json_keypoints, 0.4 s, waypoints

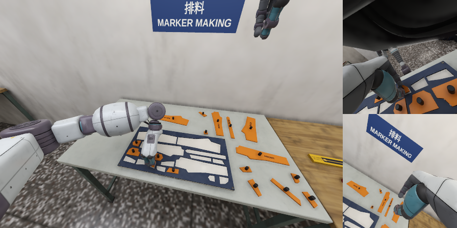R 679 -158 579, 0 0 -100, 100 0 0, 13, tips 21 34 153, 23 82 155, 8 54 93. L 502 177 50, -8 -3 -100, 99 13 -8, 1, tips 21 -42 153, 24 -71 155, 9 -56 81. Base. Camera 220 17 604, 76 15 -63, 20 -98 0
{"right": {"points": [679.2, -157.7, 699.5, 662.7, -157.6, 579.4, 695.9, -157.6, 579.5], "thumb": [21.4, 34.4, 153.3], "index": [23.2, 81.6, 155.1], "middle": [8.5, 54.4, 92.6]}, "left": {"points": [511.1, 180.3, 169.6, 512.5, 178.6, 49.1, 491.6, 176.0, 50.8], "thumb": [21.4, -41.7, 152.9], "index": [24.3, -71.0, 154.8], "middle": [8.9, -55.5, 80.5]}, "base": [0.0, 0.0, 0.000]}

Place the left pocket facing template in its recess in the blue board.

{"right": {"points": [679.1, -157.4, 699.9, 662.0, -157.3, 579.9, 696.0, -157.4, 579.9], "thumb": [21.2, 34.5, 153.4], "index": [23.0, 79.9, 154.5], "middle": [8.9, 54.3, 93.1]}, "left": {"points": [506.1, 178.6, 163.0, 512.2, 178.3, 42.7, 491.8, 175.9, 43.4], "thumb": [22.2, -47.8, 151.1], "index": [25.2, -64.9, 153.0], "middle": [8.9, -55.1, 81.1]}, "base": [-0.8, -0.6, -0.001]}
